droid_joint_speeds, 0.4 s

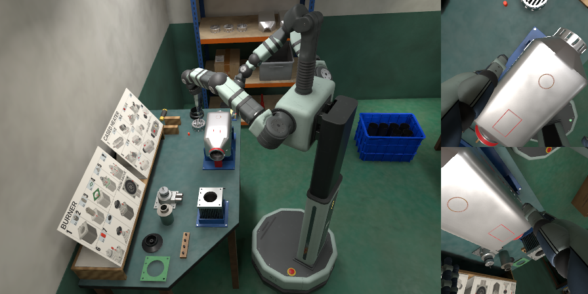R joints 129 32 35 115 1 -18 153, 487 -29 1087, 62 72 -31, -64 23 -73, 23, tips 45 88 63, 23 121 81, 4 127 88, -15 122 81. L joints 117 -8 22 53 9 -78 43, 535 6 1083, -71 -44 -55, -46 -31 83, 22, tips 47 -87 62, 22 -118 84, 4 -126 89, -15 -121 82. Torso joints 820. Base. Camera -349 1053 2060, 46 -57 -68, -81 -58 -7

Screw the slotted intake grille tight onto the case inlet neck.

[0.00, 0.00, 0.00, 0.00, 0.00, 0.00, 0.00, 0.30, 0.066, -0.115, 0.055, -0.008, -0.015, 0.015, 0.000, -0.021, 0.014, 0.005, -0.008, 0.008, 0.00, 0.00, 0.00, 0.00, 0.00, 0.00, 0.00, 0.72, 0.000, 0.000, 0.000, 0.000, 0.000, 0.000, 0.000, -0.001, -0.001, 0.000, -0.003, -0.004, 0.000, 0.000, 0.000, 0.000]
